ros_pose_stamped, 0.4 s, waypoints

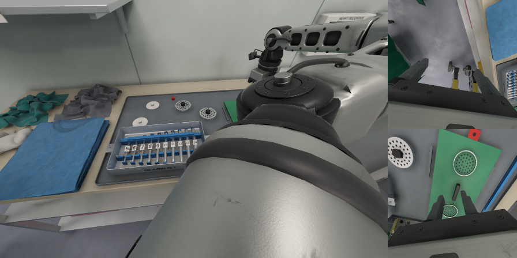R 98 -614 133, 0 0 -100, -42 -91 0, 40. L 492 254 256, 0 0 -100, 0 -100 0, 110. Base. Head -60 48. Camera 79 -68 466, 34 -58 -74, -87 -50 0
right_pose: {position: {x: 0.0981, y: -0.6136, z: 0.1331}, orientation: {x: -0.977, y: 0.215, z: -0.001, w: 0.001}}
right_gripper: {position: 0.0398}
left_pose: {position: {x: 0.4917, y: 0.2542, z: 0.2563}, orientation: {x: 1.000, y: 0.001, z: 0.000, w: 0.001}}
left_gripper: {position: 0.1100}
base: {forward: 0.0000, left: 0.0000, turn_left: 0.000}
head: {pan: -1.047, tilt: 0.836}

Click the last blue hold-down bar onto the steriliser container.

right_pose: {position: {x: 0.0016, y: -0.7274, z: 0.1339}, orientation: {x: -0.917, y: 0.398, z: 0.003, w: 0.000}}
left_pose: {position: {x: 0.4918, y: 0.2543, z: 0.2560}, orientation: {x: 1.000, y: 0.001, z: 0.000, w: 0.000}}
base: {forward: 0.0000, left: 0.0001, turn_left: 0.000}
